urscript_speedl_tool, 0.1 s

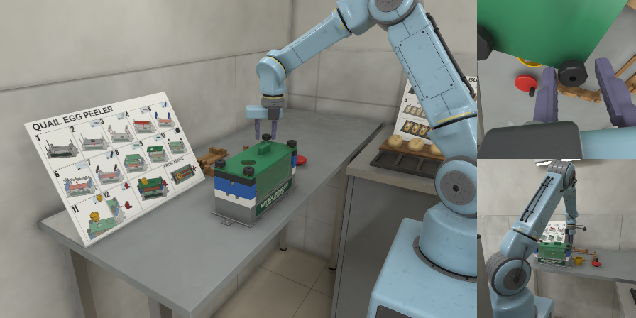R 97 321 971, 0 100 1, -100 0 0, 36. Base. Camera 474, 0 38 93, 100 0 0

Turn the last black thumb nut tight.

speedl(in_tool([-0.004, -0.001, -0.003, -0.03, 0.03, -0.50]), a=5)
rq_move(255)
set_base([0.000, 0.000, 0.00])
